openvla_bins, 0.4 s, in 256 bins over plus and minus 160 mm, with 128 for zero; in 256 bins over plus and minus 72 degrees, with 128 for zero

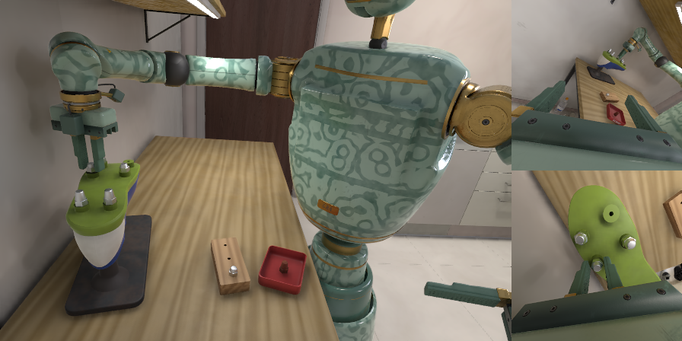R -348 -14 628, -9 91 41, 98 15 -12, 26. L 211 193 333, -94 -7 32, 27 -71 65, 110. Base. Camera 497, 8 -91 -41

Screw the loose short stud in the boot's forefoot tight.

128 128 128 133 75 104 60 128 128 128 128 128 128 255 128 128 128
